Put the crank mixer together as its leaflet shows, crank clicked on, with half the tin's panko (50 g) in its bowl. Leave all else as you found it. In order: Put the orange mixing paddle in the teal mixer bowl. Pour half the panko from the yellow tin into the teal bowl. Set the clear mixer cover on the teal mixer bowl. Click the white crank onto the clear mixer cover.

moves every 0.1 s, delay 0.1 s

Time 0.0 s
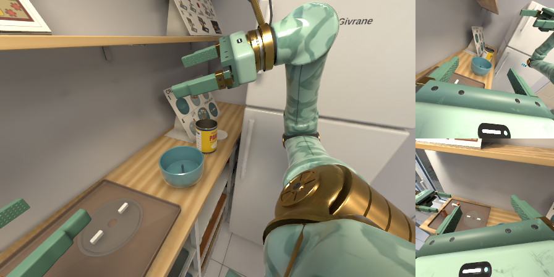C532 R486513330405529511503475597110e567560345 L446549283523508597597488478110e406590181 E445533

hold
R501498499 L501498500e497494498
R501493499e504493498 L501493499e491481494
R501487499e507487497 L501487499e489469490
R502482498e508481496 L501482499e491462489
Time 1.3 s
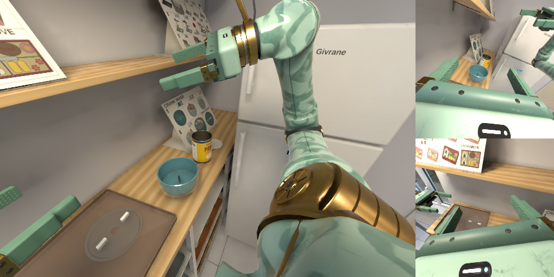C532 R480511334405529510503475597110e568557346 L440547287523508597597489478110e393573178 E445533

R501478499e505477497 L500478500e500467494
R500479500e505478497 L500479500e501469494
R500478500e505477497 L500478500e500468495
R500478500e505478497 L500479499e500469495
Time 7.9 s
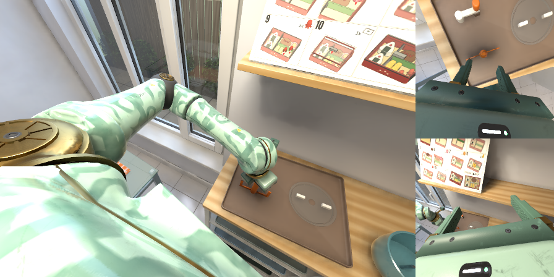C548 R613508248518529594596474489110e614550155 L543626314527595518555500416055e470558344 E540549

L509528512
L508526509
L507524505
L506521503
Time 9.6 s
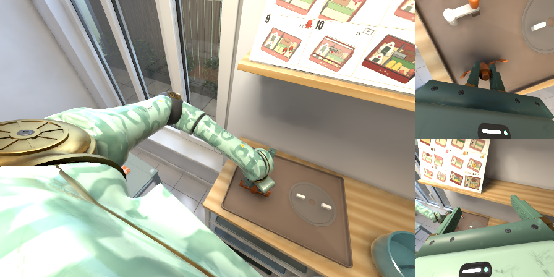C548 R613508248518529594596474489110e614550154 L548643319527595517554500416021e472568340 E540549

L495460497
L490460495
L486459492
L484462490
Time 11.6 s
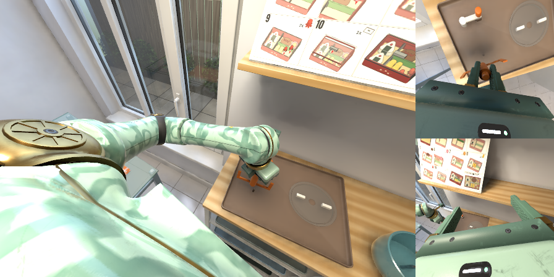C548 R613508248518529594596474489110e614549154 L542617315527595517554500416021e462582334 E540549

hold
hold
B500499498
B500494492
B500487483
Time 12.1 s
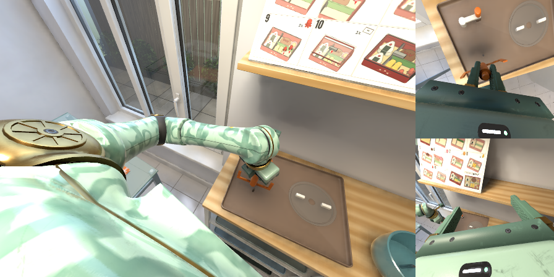C549 R613508248518529594596474489110e615549154 L542617315528595517554499416021e463582333 E540549

B499480472
B499474463
B498468455
B498463448
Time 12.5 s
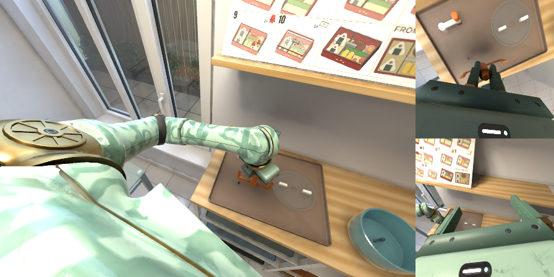C549 R613508248518529594596474489110e614549154 L542617315528595517554500416021e463582333 E540549

B498460442
B497457438
B496453434
B496452433
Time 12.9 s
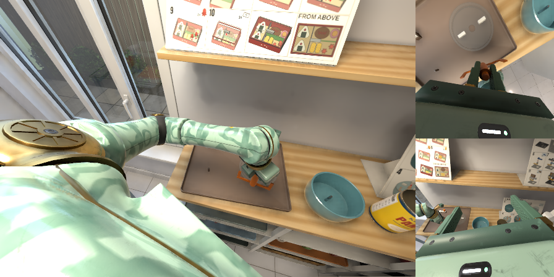C549 R613508248518529594596474490110e614549154 L542618315527595517554500416021e462582333 E540549

B497452432
B497454434
B497455436
B497458441
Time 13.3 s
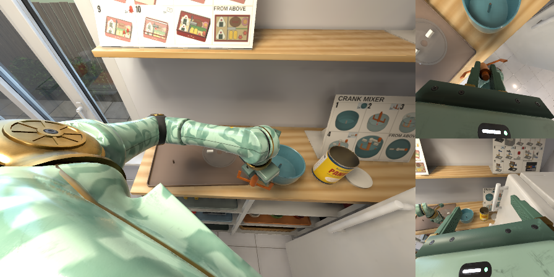C548 R613508248518529594596475490110e614549154 L542618315527595517554500416021e462582333 E540549

B498462446
B498467454
B499472461
B499478470
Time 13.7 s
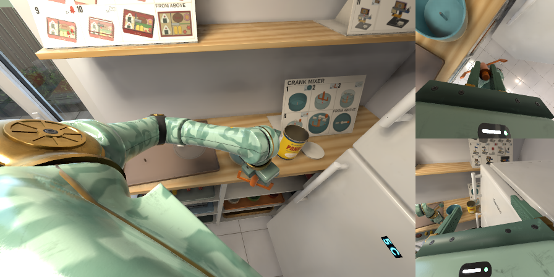C548 R613508248518529594596475490110e614549157 L541617315527595518554500416021e459582334 E540549

B500485478
B500492489
hold
hold
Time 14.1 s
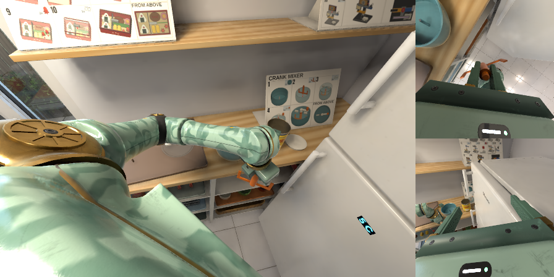C548 R613508248518529594596475490110e614549155 L541617315527595518554500416021e462582334 E540549

hold
hold
hold
L496500521500496500500
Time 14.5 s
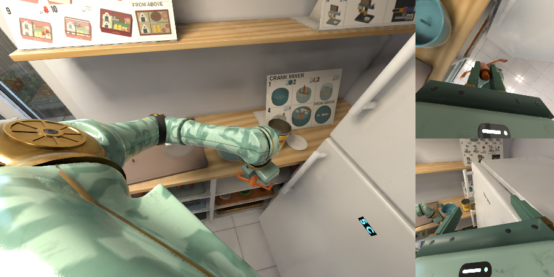C548 R613508248518529594596474489110e614549154 L542617315527595517554500416021e462582334 E540549

L492500543500492500500
L490500552500491500500
L490500551500491500500
L491499550501490500500
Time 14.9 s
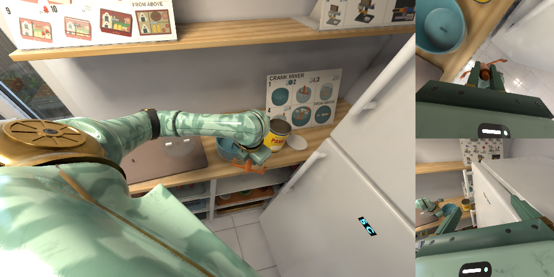C549 R613508248518529594596474489110e614549154 L538618335525595520565499424021e455578336 E540549

L491499549501490500500
L491500549501491500500
L490500551501491500500
L490500550501491500500e498497502
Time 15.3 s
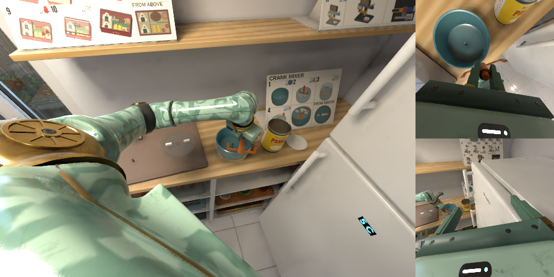C548 R613508248518529594596474489110e614549154 L534618357521595524575500434021e451575339 E540549

L491499548500491500500
L493500538500492500500
L495499527501494500500
L497499514
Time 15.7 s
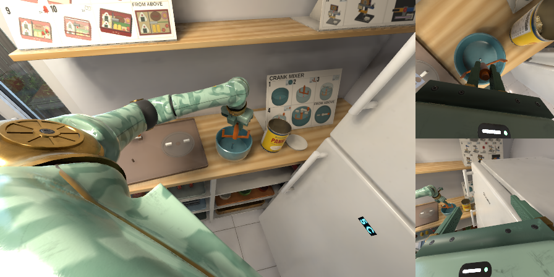C548 R613508248518529594596474489110e614549154 L531618374518595526582500443021e452573339 E540549

L499499505
hold
hold
hold
hold
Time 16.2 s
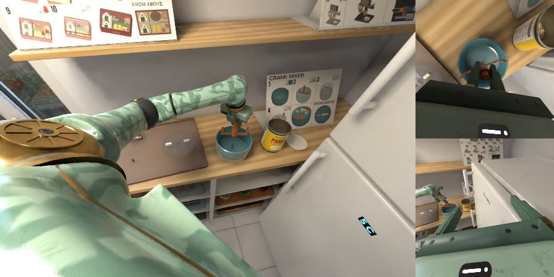C548 R613508248518529594596474489110e614549154 L531618375518595527582500443021e452573340 E540549

hold
L499500499
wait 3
L500512499
L501525498500500499500
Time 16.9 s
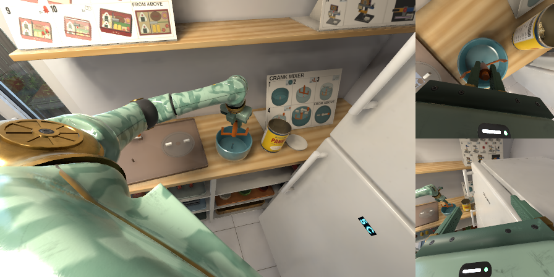C548 R613508248518529594596474489110e614549154 L531618375518595527582500443021e452574339 E540549

L501530498
L501527498
L501516499
L500505500
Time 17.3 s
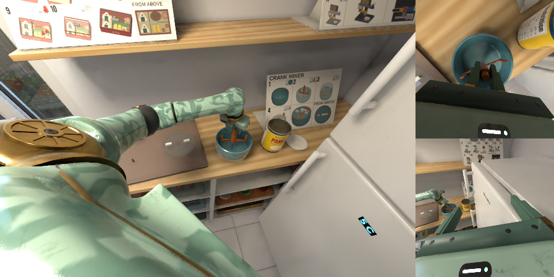C548 R613508248518529594596474489110e614549154 L531630375519595526582500443021e453578337 E540549

hold
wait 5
L500500500
L500502500
L500504500
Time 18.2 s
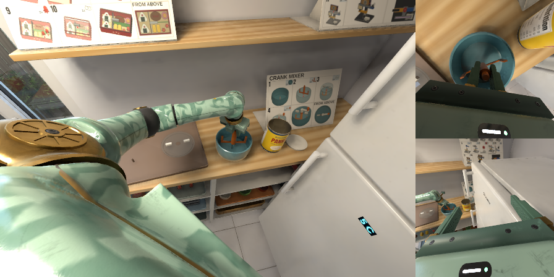C548 R613508248518529594596474489110e614549154 L531631375519594527582500443021e453578336 E540549

L499505500501499500500
L499505500
L500505499
L500505499
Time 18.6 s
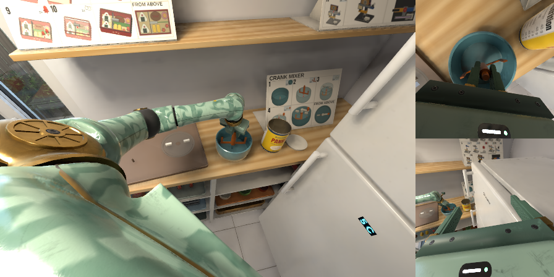C548 R613508248518529594596474489110e614549154 L531633375519594528583500444021e453579336 E540549

L500505500
L500505500
L500504499
L499504499
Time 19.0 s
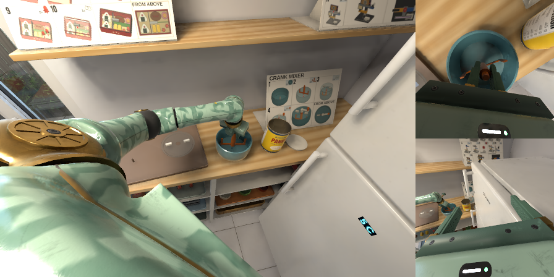C548 R613508248518529594596474489110e614549154 L531636375519594528583500444021e453580335 E540549

L499505500
L499505500
L500505500
L500505500
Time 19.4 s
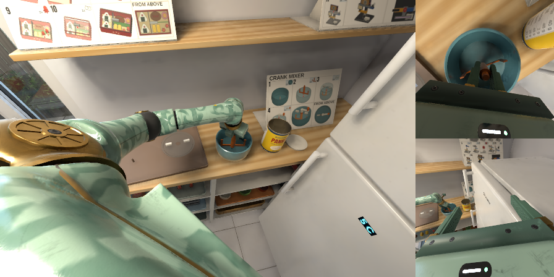C548 R613508248518529594596474489110e614549154 L531638375519594528583500444021e453581335 E540549

L500505500
L499505499
L499504499
L500504500
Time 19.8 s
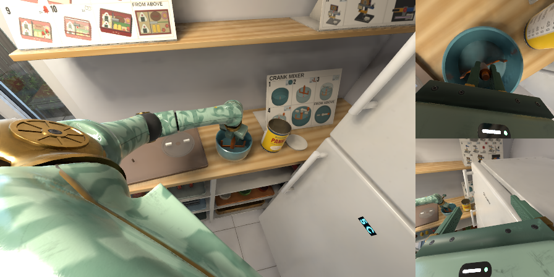C548 R613508248518529594596474489110e614549154 L531640375519594528583500444021e454581334 E540549

L500505500
L500505500
L500504500
L500500500
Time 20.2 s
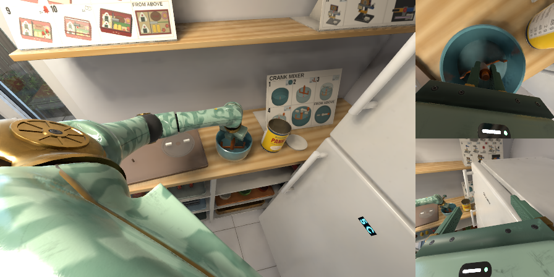C548 R613508248518529594596474489110e614549154 L531642375519594528583500444021e454582334 E540549

hold
hold
hold
hold
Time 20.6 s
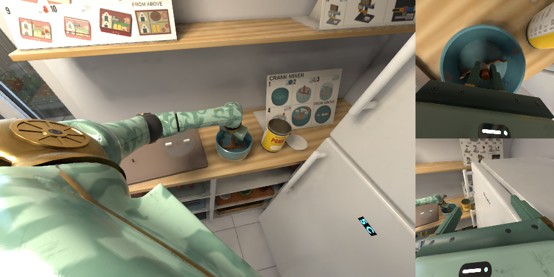C548 R613508248518529594596474489110e614549154 L531642375519594528583500444021e454582334 E540549

hold
L500500500500500500522
hold
hold
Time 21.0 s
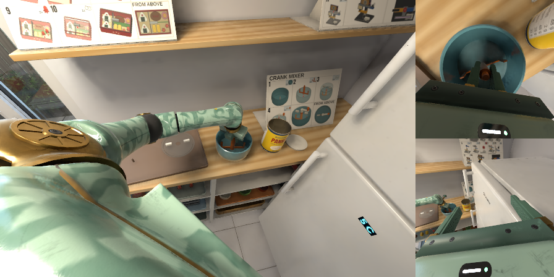C548 R613508248518529594596474489110e614549154 L531642375518594528583500444042e454582334 E540549

hold
hold
L499499500
hold
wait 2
